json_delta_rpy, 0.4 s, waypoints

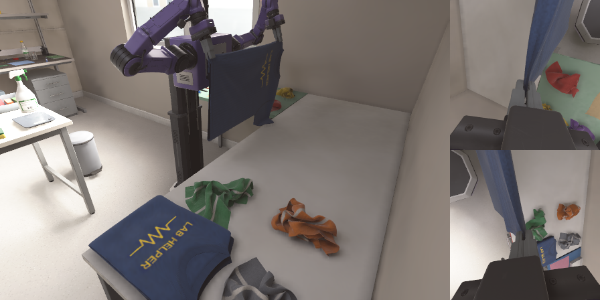R 304 -298 1237, 37 -2 -93, 93 -5 37, 4. L 343 329 1236, 37 -2 -93, -93 5 -37, 8. Base. Camera 908 -1155 1416, -46 73 -50, 85 53 0

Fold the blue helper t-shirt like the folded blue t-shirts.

{"right": {"position": {"x": 1.9, "y": -0.2, "z": -59.2}, "rotation": {"roll": 0.6, "pitch": 6.0, "yaw": 0.0}, "grip": 0.01}, "left": {"position": {"x": 2.7, "y": -0.1, "z": -58.8}, "rotation": {"roll": 0.6, "pitch": 6.0, "yaw": -0.1}, "grip": 0.09}, "base": {"forward": 0.1, "left": 0.0, "turn_left": 0.0}}
